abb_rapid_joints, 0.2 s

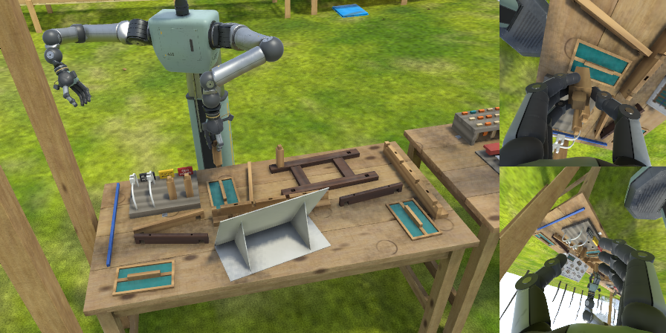R joints 133 95 -118 113 -77 25 -65, 448 -398 381, 28 50 -82, -96 7 -29, 49, tips 0 -34 145, 23 33 146, 0 33 146, -23 33 146. L joints 102 50 -115 115 -73 1 16, 467 260 226, 0 0 -100, 73 68 0, 27, tips 0 19 144, 23 -13 144, 0 -26 147, -23 -16 146. Torso joints 827. Base. Camera 1938 865 1251, -77 -24 -59, -26 96 -6
T_ROB_R: MoveAbsJ [132.6,95.4,-117.8,113.4,-76.5,24.8,-65.0], vmax, fine, tool0;
T_ROB_R: g_MoveTo 49.3;
T_ROB_R: Set_thumb [0.0,-34.4,144.8];
T_ROB_R: Set_index [23.0,32.7,146.3];
T_ROB_R: Set_middle [0.0,32.7,146.3];
T_ROB_R: Set_ring [-23.0,32.7,146.3];
T_ROB_L: MoveAbsJ [102.2,50.2,-114.8,114.7,-72.5,0.5,16.2], vmax, fine, tool0;
T_ROB_L: g_MoveTo 26.7;
T_ROB_L: Set_thumb [0.0,18.7,144.0];
T_ROB_L: Set_index [23.0,-12.7,144.2];
T_ROB_L: Set_middle [0.0,-25.8,147.5];
T_ROB_L: Set_ring [-23.0,-15.6,145.5];
Set_torso [827.2];
Set_base [0.0,0.0,0.0];

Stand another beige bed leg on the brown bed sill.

T_ROB_R: MoveAbsJ [132.6,95.5,-117.8,113.4,-76.5,24.8,-65.0], vmax, fine, tool0;
T_ROB_R: g_MoveTo 49.7;
T_ROB_R: Set_thumb [0.0,-34.8,144.9];
T_ROB_R: Set_index [23.0,32.6,146.4];
T_ROB_R: Set_middle [0.0,32.6,146.4];
T_ROB_R: Set_ring [-23.0,32.6,146.4];
T_ROB_L: MoveAbsJ [103.4,61.1,-115.4,117.8,-74.7,-0.7,16.4], vmax, fine, tool0;
T_ROB_L: g_MoveTo 11.8;
T_ROB_L: Set_thumb [0.0,10.1,141.5];
T_ROB_L: Set_index [23.0,-13.6,145.2];
T_ROB_L: Set_middle [0.0,-8.2,142.6];
T_ROB_L: Set_ring [-23.0,-17.6,146.5];
